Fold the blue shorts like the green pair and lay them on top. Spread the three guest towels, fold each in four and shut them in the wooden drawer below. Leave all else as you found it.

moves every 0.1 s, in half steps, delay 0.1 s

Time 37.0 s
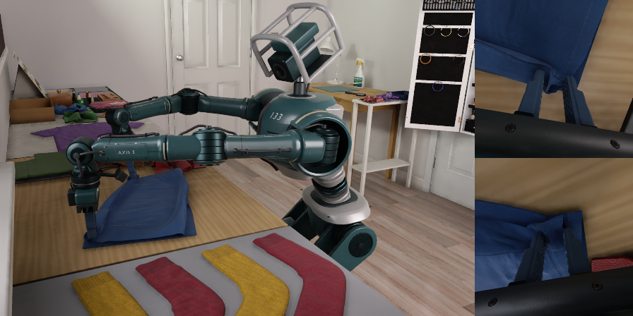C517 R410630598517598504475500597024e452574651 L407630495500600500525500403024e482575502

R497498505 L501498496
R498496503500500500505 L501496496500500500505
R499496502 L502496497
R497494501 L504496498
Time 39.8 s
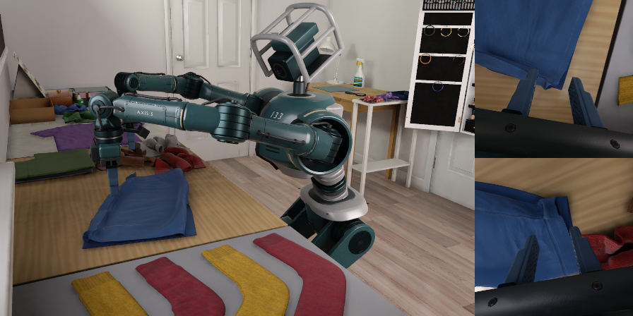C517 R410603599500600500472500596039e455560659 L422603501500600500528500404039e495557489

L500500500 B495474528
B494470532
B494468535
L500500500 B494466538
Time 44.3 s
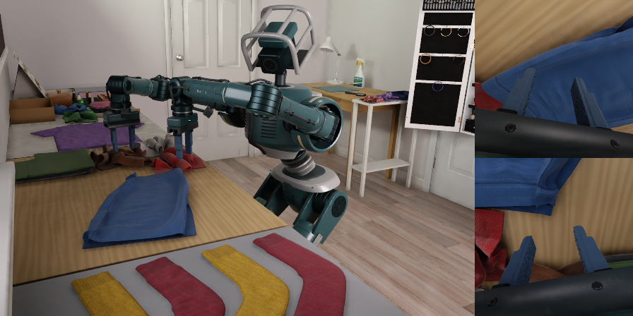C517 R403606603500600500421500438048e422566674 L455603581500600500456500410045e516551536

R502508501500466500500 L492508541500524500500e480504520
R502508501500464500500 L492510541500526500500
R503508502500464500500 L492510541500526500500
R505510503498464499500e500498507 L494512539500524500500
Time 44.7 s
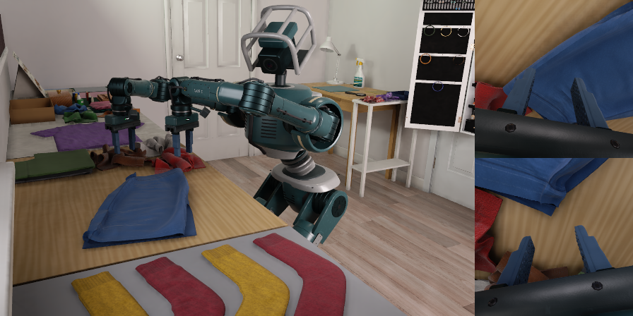C517 R403608603500600500441500419051e422567675 L454605590500600499440500420045e511552541

R506510502498464499500e500498507 L492514538502524501500
R504508501500466500500 L491514535503524499500
R504512501500466500503 L491514535501524498500
R506514502500464500500 L491516535500524500500
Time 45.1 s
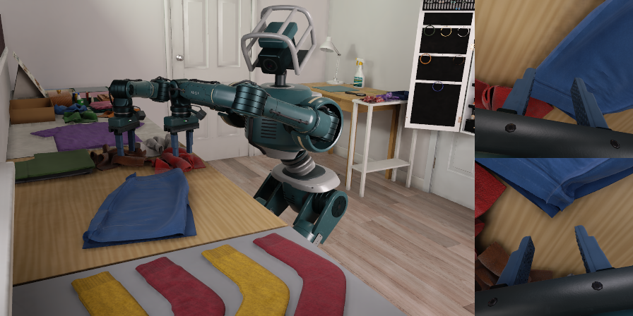C517 R404610604500600500465500406051e422567677 L452608598500600500426500433045e506554546

R505512503500464500500 L490514534500524500500
R506512502500464500500 L491516532500526500500
R506512502500464500500 L491518532500526500500
R508512503500464500500 L490518529500524500500
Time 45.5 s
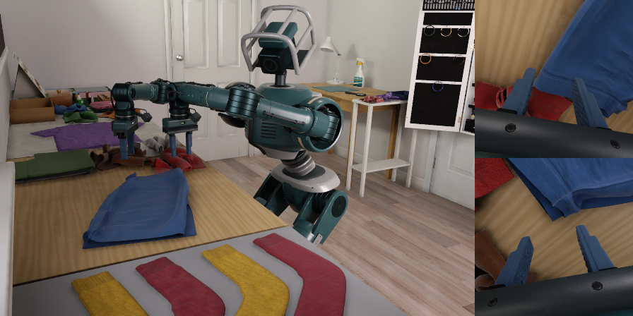C517 R405613604500600500492500400054e421569677 L450611606500600500414500448045e501557551

R508512503500464500500 L489516528500524500503e486506524
R507514500500464500500 L489518528500524500500
R507514500500468500500 L491518525500522500500
R504508501500480500500 L494512513500514500500
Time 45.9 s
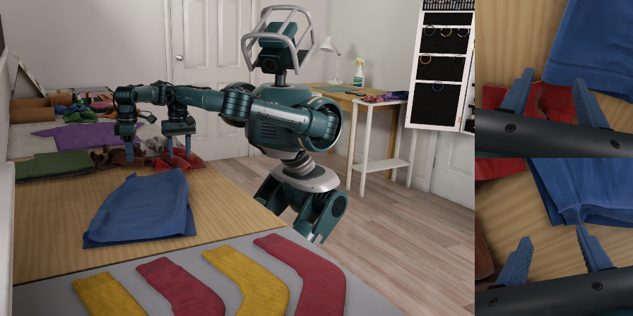C517 R407616605500600500520500402054e421571678 L447615612500600499406500465048e498559557

hold
hold
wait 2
R501502498 L499502502
R502506497 L499506502502500501500
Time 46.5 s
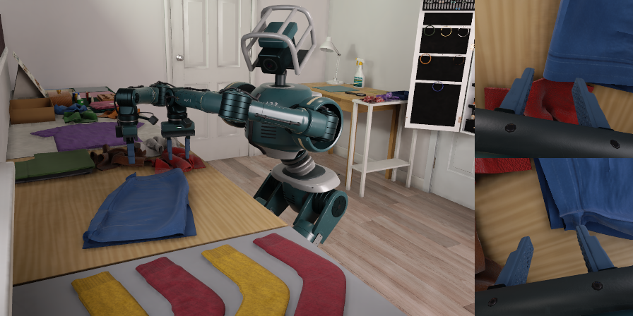C517 R408617605500600500529500404054e421572679 L447617614500600499404500471048e497560558

R504510498 L497510501
R504512498498500499500 L498510499
R504512498 L499510502499500502500
R502510497 L499510502
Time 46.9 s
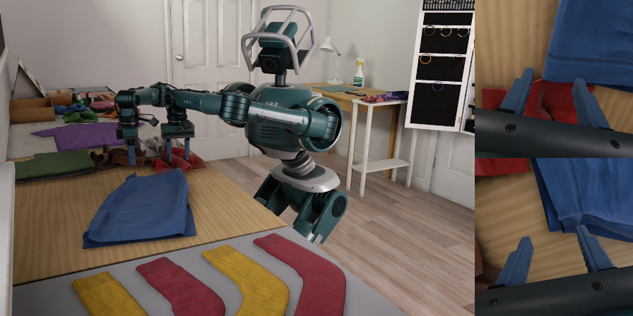C517 R408619604500600499529499404054e421573679 L446619614499600500404500471048e497561558

R503510495 L497510501
R503510495498500499500 L497510501
R504510498 L497510501499500502500
R504510498 L497510501
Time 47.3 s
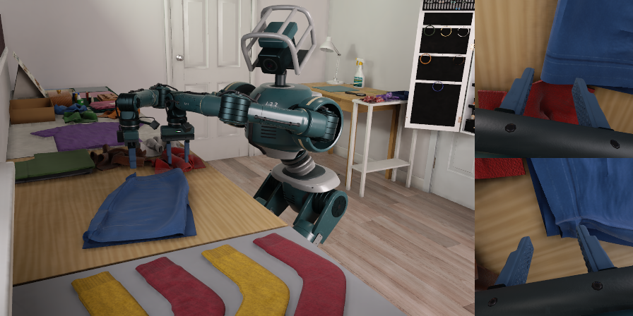C517 R409621603500600499529498404054e421574678 L446621614499600500404499471048e496562558

R502510497 L499510502
R502512497498500499500e500498500 L499510502501500503500
R502510497 L499510502
R502508497 L498510499
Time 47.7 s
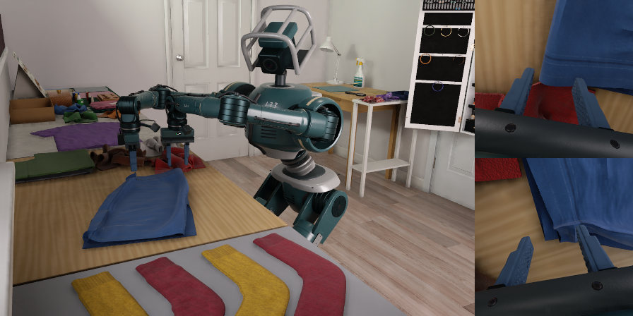C517 R410623603501600498529498404054e421574678 L445623615497600499404497471048e496563558

R505512496498500499500 L498510499
R504512498 L497510501499500502500
R501510498497500501500 L497510501
R501510498 L499510502501500503500
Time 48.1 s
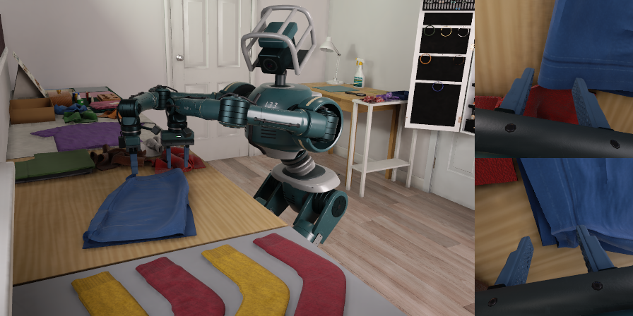C517 R410626602502600497529496404054e421575678 L445625615496600499404496471048e496564558

R501512498498500499500 L500512500
R501512498 L500510500
R500512500 L500510500
R500510500 L500512500
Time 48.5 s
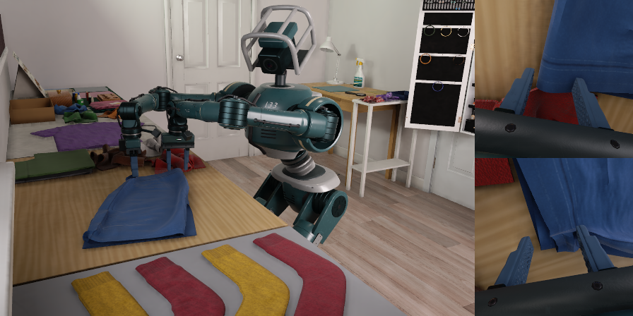C517 R411628601502600495529495404054e421577679 L445628615495600499404495471048e496565558

R500510500 L500512500
R500512500 L500512500e499500502
R502512501 L500510500e501494503
R502510501 L500510500e499502502
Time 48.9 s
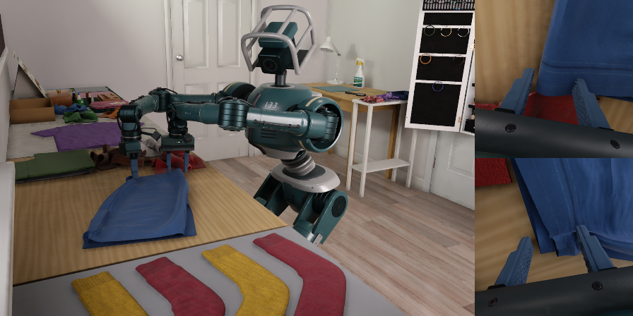C517 R411630601502600495529495404054e421578679 L445630615495600499404495471048e496566558

R500510500 L500510500
R498510499 L500510500
R500512500 L500510500
R500510500 L500510500
